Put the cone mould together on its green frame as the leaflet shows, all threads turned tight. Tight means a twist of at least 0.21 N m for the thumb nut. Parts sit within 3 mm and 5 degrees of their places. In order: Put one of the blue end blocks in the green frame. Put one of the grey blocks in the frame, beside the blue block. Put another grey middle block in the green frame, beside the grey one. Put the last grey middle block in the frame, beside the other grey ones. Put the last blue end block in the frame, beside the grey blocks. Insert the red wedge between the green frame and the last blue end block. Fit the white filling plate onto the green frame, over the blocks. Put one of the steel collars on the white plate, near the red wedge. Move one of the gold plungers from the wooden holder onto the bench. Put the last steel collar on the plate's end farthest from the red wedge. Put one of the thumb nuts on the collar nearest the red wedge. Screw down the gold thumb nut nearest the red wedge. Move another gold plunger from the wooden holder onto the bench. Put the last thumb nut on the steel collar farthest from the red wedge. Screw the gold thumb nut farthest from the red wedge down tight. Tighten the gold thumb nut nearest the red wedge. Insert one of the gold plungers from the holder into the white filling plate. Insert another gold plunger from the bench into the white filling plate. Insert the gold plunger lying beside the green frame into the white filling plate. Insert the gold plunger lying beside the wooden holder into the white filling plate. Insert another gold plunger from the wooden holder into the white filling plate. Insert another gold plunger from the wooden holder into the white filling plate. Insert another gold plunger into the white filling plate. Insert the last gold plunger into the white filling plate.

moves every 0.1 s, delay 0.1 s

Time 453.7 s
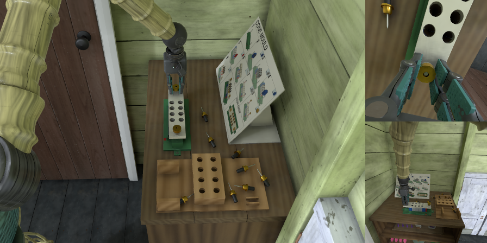C548 R494732508501600502400501496025e426586462

hold
R500499500501501499519
hold
R500500500500501500500
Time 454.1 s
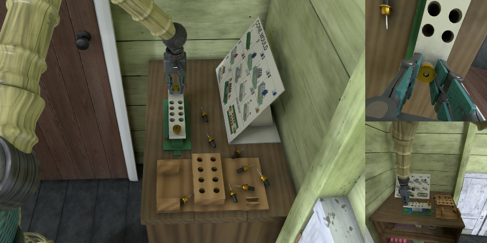C548 R494732508502600503400502498031e426586462

R499500500
R499499500
R499492500
R499485499500499500500e498489496
